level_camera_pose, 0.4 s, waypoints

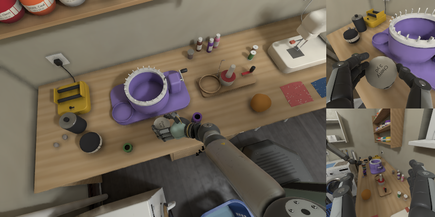R 712 371 521, -100 7 3, 3 1 100, 126, tips 0 -75 145, 23 74 147, 0 74 147, -23 74 147. L -58 691 215, -77 55 34, 51 19 84, 62, tips 0 45 145, 23 -35 147, 0 -35 147, -23 -41 147. Camera 834, -7 92 39, 100 7 0
R678593380400507503503501600126t500500500i500500500m500500500r500500500 L486673304423555534551519584062t500500500i500500500m500500500r500500500

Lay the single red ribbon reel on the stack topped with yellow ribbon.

L486673304423554533550520584064t500501500i500499500m500499500r500499500
